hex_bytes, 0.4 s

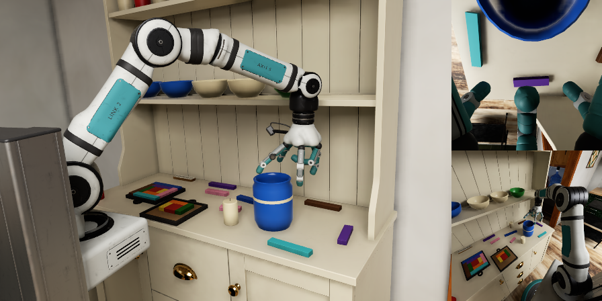R 194 315 994, -5 100 3, 100 5 7, 114, tips 0 -119 127, 111 -37 130, 33 45 147, 13 -17 93, -53 -17 147. Base. Camera 489, -1 23 97, 100 6 0

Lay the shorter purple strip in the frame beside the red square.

5AFBD0AA08147EB779463800800800800800800800800800800800800800800800800800800
